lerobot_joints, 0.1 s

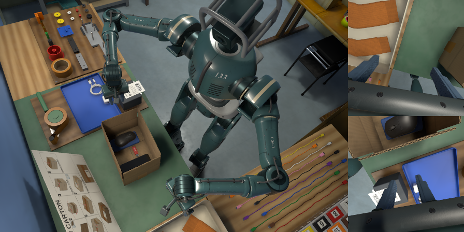R joints 75 63 -79 119 83 -91 -15, 391 -265 203, 0 -1 -100, 94 -34 1, 41. L joints 87 47 -84 89 88 -94 32, 510 256 247, -1 0 -100, -17 -99 0, 110. Torso joints 470. Base. Camera 742 317 1268, -41 -28 -87, -71 70 11
{"right_j1.pos": 75.3, "right_j2.pos": 63.3, "right_j3.pos": -79.4, "right_j4.pos": 119.2, "right_j5.pos": 82.6, "right_j6.pos": -91.4, "right_j7.pos": -15.3, "right_grip.pos": 37, "left_j1.pos": 87.1, "left_j2.pos": 46.7, "left_j3.pos": -84.1, "left_j4.pos": 88.8, "left_j5.pos": 88.5, "left_j6.pos": -94.4, "left_j7.pos": 32.2, "left_grip.pos": 100, "t1.pos": 470.3, "forward.pos": 0.0, "left.pos": 0.0, "turn_left.pos": 0.0}

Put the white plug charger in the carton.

{"right_j1.pos": 70.1, "right_j2.pos": 70.2, "right_j3.pos": -81.0, "right_j4.pos": 117.6, "right_j5.pos": 79.1, "right_j6.pos": -85.0, "right_j7.pos": -22.7, "right_grip.pos": 37, "left_j1.pos": 87.1, "left_j2.pos": 46.6, "left_j3.pos": -84.1, "left_j4.pos": 88.8, "left_j5.pos": 88.4, "left_j6.pos": -94.4, "left_j7.pos": 32.2, "left_grip.pos": 100, "t1.pos": 470.2, "forward.pos": 0.0, "left.pos": 0.0, "turn_left.pos": 0.0}
